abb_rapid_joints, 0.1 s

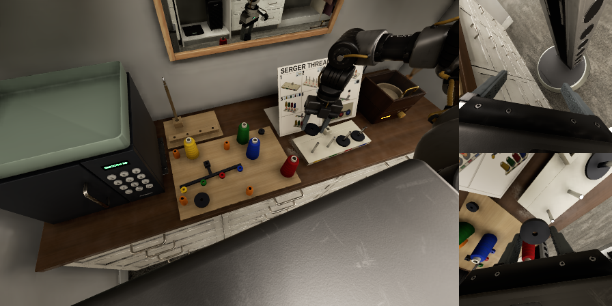R joints 97 62 -120 91 -71 12 -28, 439 -499 1057, -14 10 -98, -57 -82 0, 57. L joints -32 39 -7 124 -72 -20 134, 123 201 909, -9 -66 -75, -57 65 -51, 110. Torso joints 938. Base. Head -22 57. Camera 115 -26 1621, 50 -20 -84, -37 -93 0
T_ROB_R: MoveAbsJ [96.7,62.4,-119.8,90.9,-70.7,11.8,-27.7], vmax, fine, tool0;
T_ROB_R: g_MoveTo 56.8;
T_ROB_L: MoveAbsJ [-31.6,38.6,-7.3,124.4,-72.0,-20.0,134.0], vmax, fine, tool0;
T_ROB_L: g_MoveTo 110.0;
Set_torso [938.2];
Set_base [0.0,0.0,0.0];
Set_head [-22.0,57.1];

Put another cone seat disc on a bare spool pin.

T_ROB_R: MoveAbsJ [96.6,66.2,-123.0,85.9,-69.2,12.5,-37.7], vmax, fine, tool0;
T_ROB_R: g_MoveTo 47.1;
T_ROB_L: MoveAbsJ [-31.6,38.7,-7.3,124.6,-72.1,-20.0,134.1], vmax, fine, tool0;
Set_head [-21.8,57.1];
